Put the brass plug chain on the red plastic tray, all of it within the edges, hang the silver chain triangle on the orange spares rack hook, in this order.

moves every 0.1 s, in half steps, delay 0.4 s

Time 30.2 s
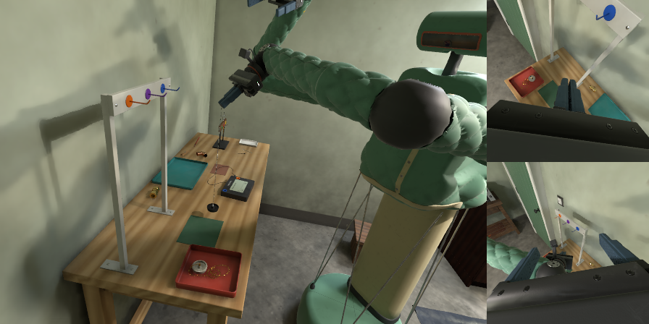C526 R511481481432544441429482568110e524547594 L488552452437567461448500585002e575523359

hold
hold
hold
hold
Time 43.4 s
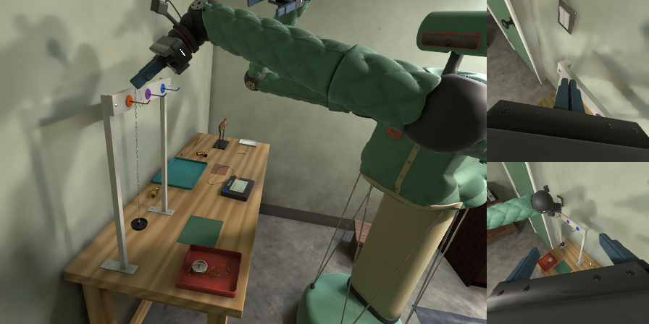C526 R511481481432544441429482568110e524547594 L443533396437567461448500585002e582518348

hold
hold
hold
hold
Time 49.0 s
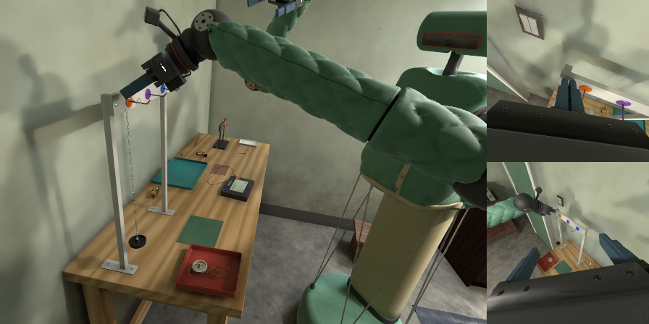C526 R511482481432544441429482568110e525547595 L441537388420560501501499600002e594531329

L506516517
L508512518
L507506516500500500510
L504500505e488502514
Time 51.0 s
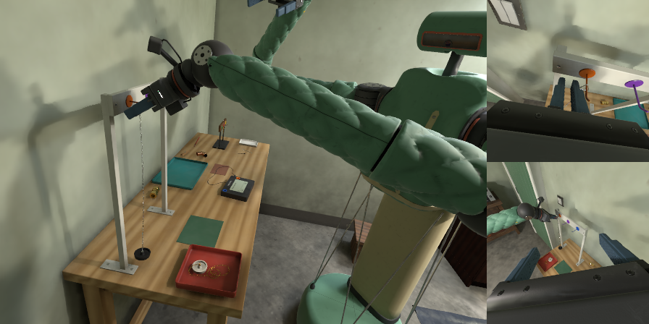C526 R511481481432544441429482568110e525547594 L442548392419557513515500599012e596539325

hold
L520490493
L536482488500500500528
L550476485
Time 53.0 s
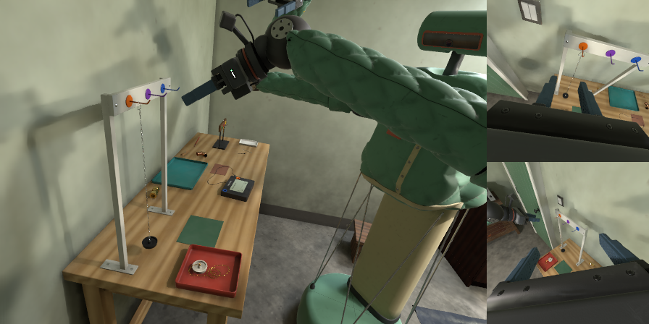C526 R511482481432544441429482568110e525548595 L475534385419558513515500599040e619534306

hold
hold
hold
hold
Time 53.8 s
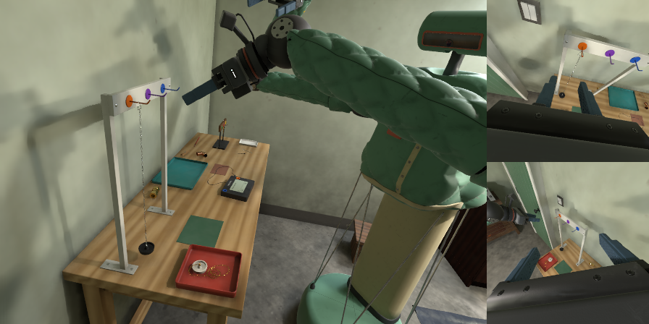C526 R511481481432544441429482568110e525548595 L475534385419558513515500599040e618534306

hold
hold
hold
hold
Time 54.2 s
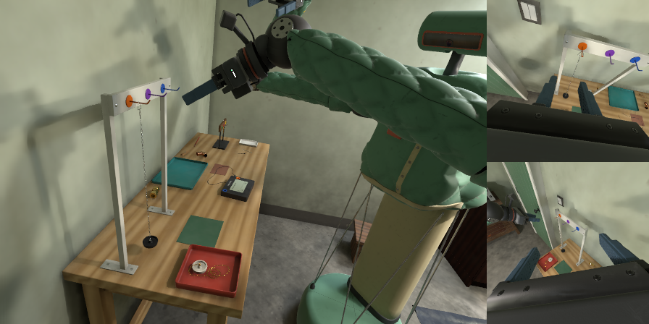C526 R511481481432544441429482568110e525548595 L475534385419558513515500599040e618534306

hold
hold
hold
hold
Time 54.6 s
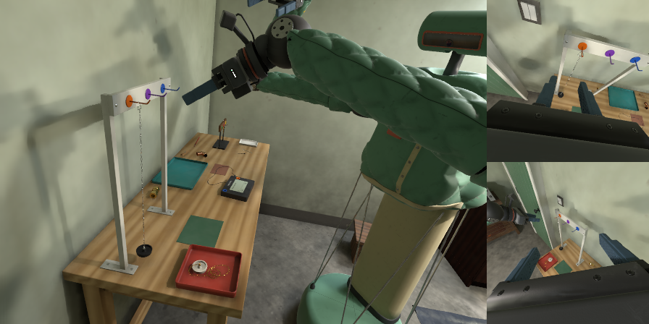C526 R511481481432544441429482568110e525548595 L475534385419558513515500599040e618534306

hold
hold
hold
hold
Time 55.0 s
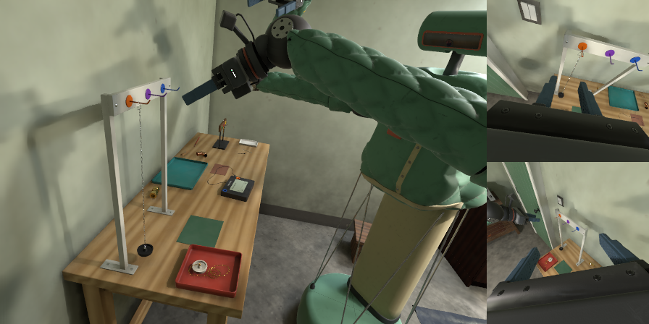C526 R511481481432544441429482568110e525548595 L475534385419558513515500599040e618534306

hold
hold
hold
hold
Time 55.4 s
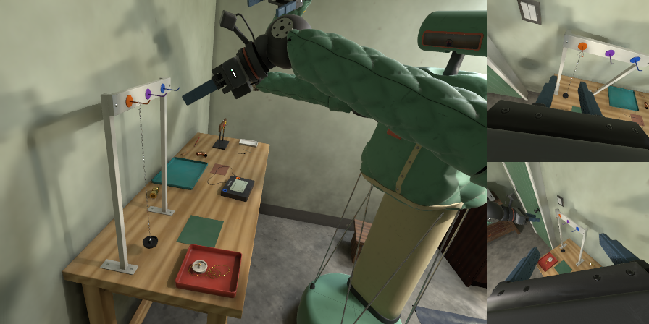C526 R511481481432544441429482568110e525548595 L475534385419558513515500599040e618534306

hold
hold
hold
hold
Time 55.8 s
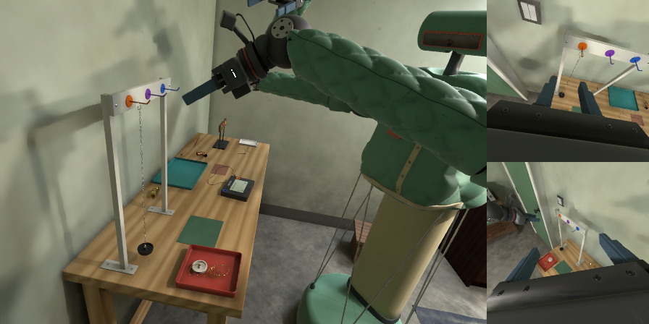C526 R511481481432544441429482568110e525548595 L475534385419558513515500599040e618534306

hold
hold
hold
hold
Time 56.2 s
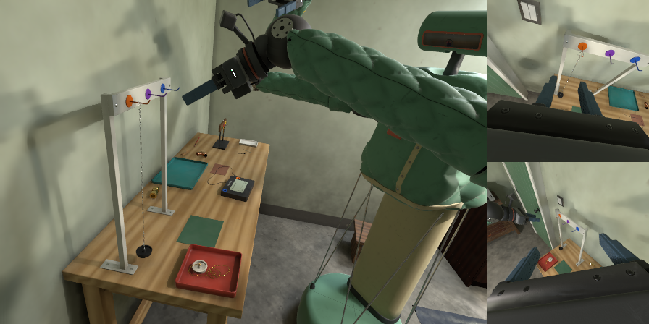C526 R511481481432544441429482568110e525548595 L475534385419558513515500599040e618534306

hold
hold
hold
hold
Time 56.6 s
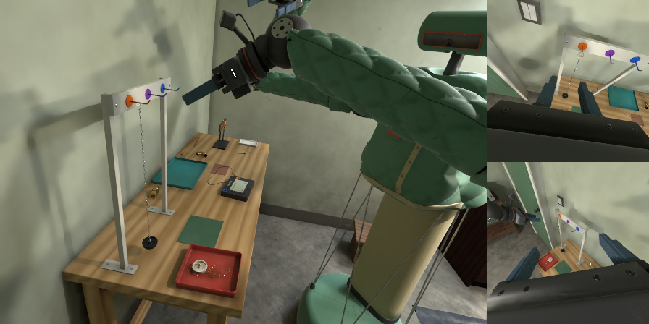C526 R511481481432544441429482568110e525548595 L475534385419558513515500599040e618534306

hold
hold
hold
hold
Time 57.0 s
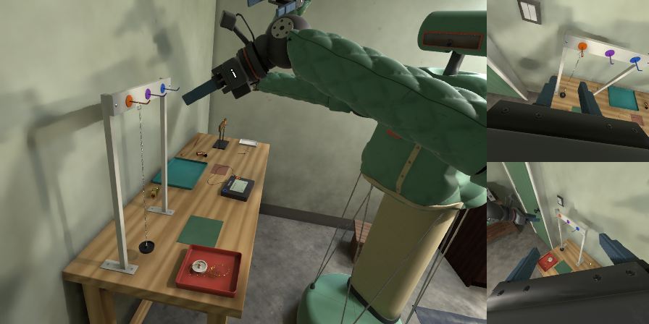C526 R511481481432544441429482568110e525548595 L475534385419558513515500599040e618534306

hold
hold
hold
hold
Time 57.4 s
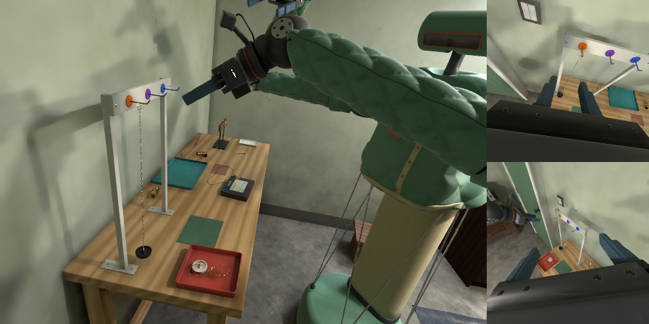C526 R511481481432544441429482568110e525548595 L475534385419558513515500599040e618534306

hold
hold
hold
hold
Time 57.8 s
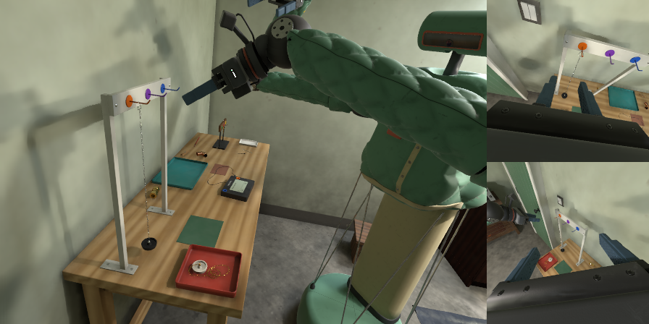C526 R511481481432544441429482568110e525548595 L475534385419558513515500599040e618534306

hold
hold
hold
hold
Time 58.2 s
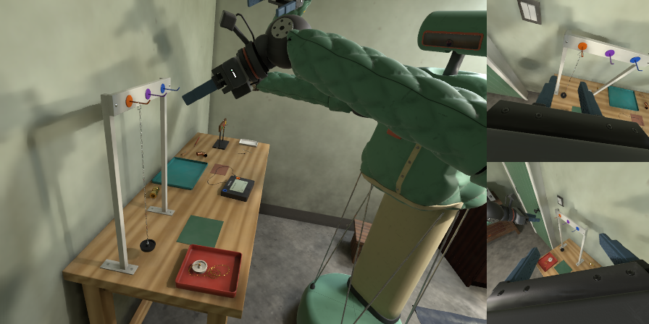C526 R511481481432544441429482568110e525548595 L475534385419558513515500599040e618534306

hold
hold
hold
hold
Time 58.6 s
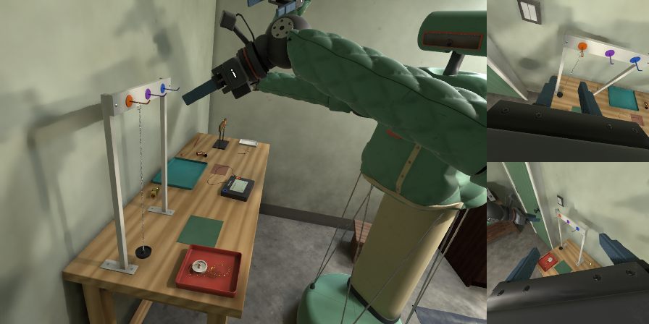C526 R511481481432544441429482568110e525548595 L475534385419558513515500599040e618534306

hold
hold
hold
hold
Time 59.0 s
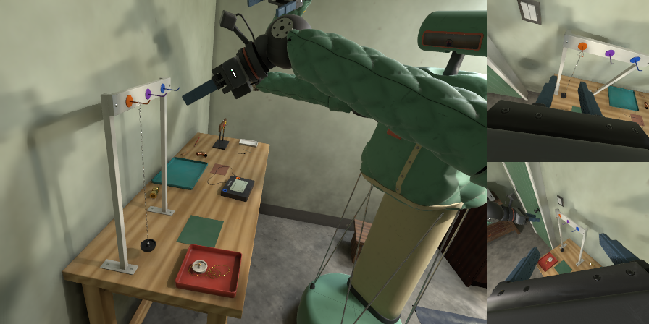C526 R511481481432544441429482568110e525548595 L475534385419558513515500599040e618534306

hold
hold
hold
hold
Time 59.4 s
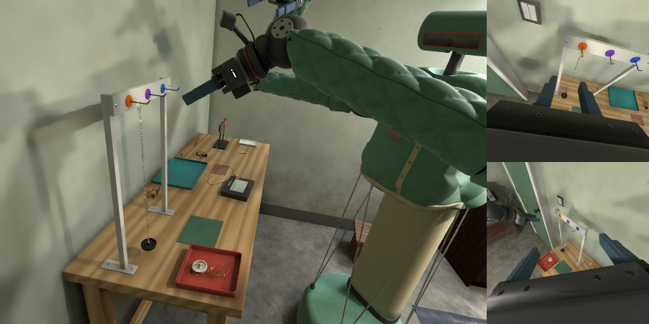C526 R511481481432544441429482568110e525548595 L475534385419558513515500599040e618534306

hold
hold
hold
hold
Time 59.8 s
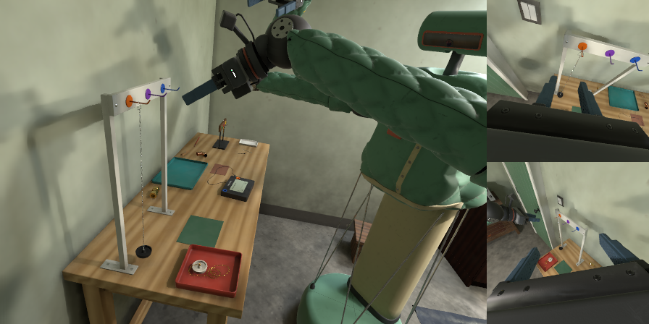C526 R511481481432544441429482568110e525548595 L475534385419558513515500599040e618534306

hold
hold
hold
hold
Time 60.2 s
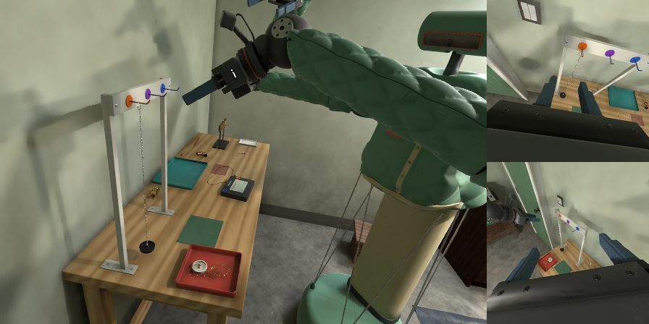C526 R511481481432544441429482568110e525548595 L475534385419558513515500599040e618534306

hold
hold
hold
hold
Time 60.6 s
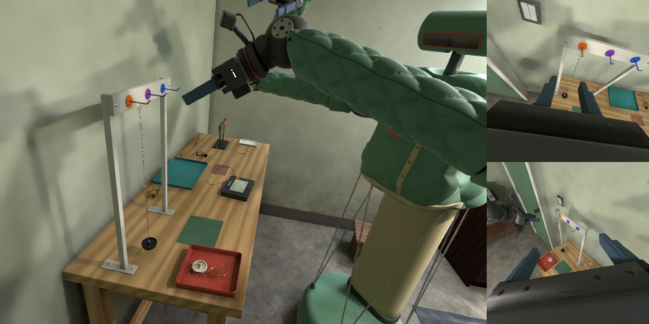C526 R511481481432544441429482568110e525548595 L475534385419558513515500599040e618534306

hold
hold
hold
hold
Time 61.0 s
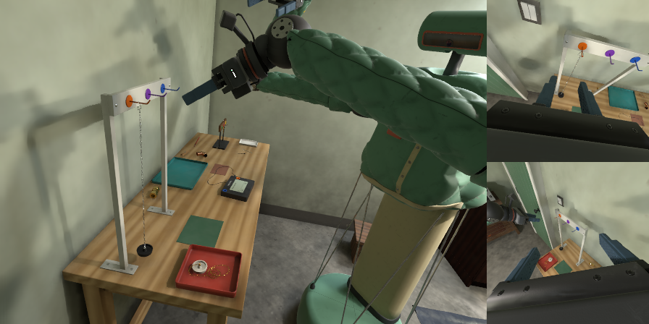C526 R511481481432544441429482568110e525548595 L475534385419558513515500599040e618534306

hold
hold
hold
hold
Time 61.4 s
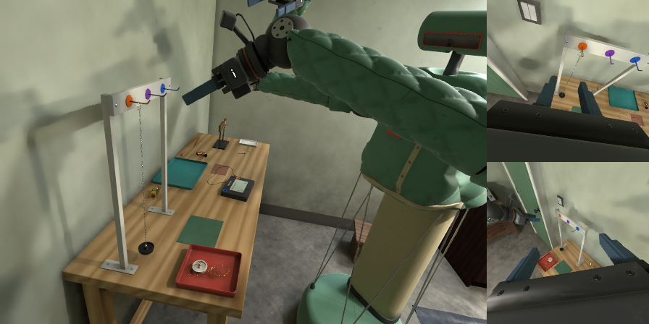C526 R511481481432544441429482568110e525548595 L475534385419558513515500599040e618534306

hold
hold
hold
hold
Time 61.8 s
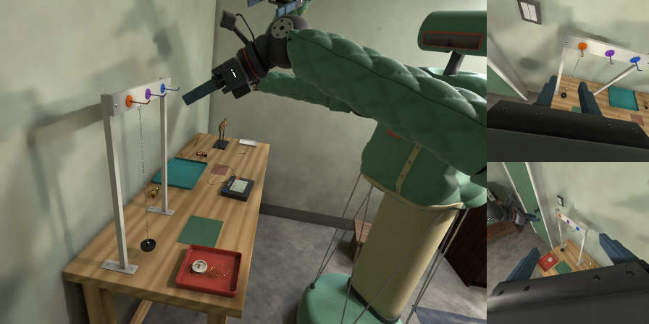C526 R511481481432544441429482568110e525548595 L475534385419558513515500599040e618534306

hold
hold
hold
hold
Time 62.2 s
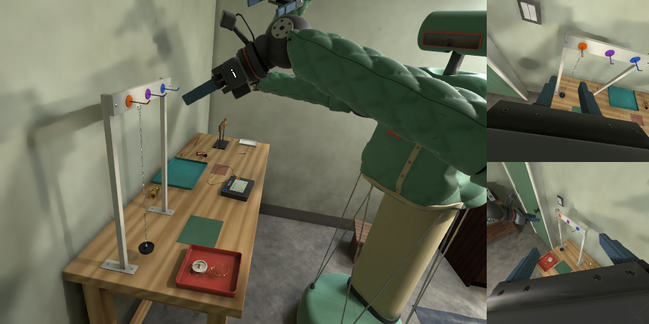C526 R511481481432544441429482568110e525548595 L475534385419558513515500599040e618534306

hold
hold
hold
hold
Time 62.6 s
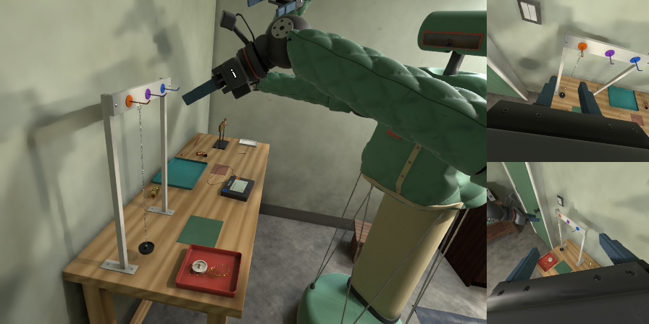C526 R511481481432544441429482568110e525548595 L475534385419558513515500599040e618534306

hold
hold
hold
hold
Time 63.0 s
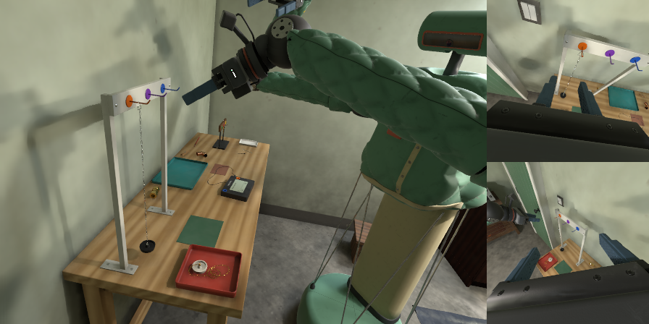C526 R511481481432544441429482568110e525548595 L475534385419558513515500599040e618534306

hold
hold
hold
hold
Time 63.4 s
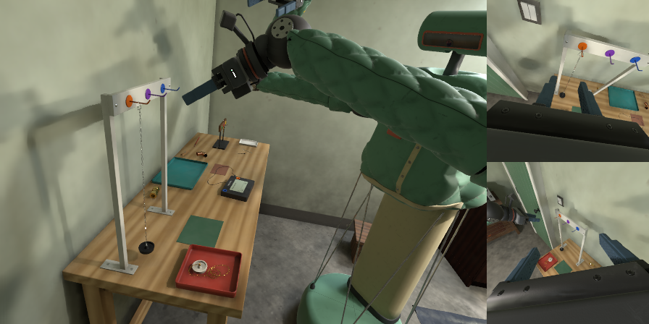C526 R511481481432544441429482568110e525548595 L475534385419558513515500599040e618534306

hold
hold
hold
hold
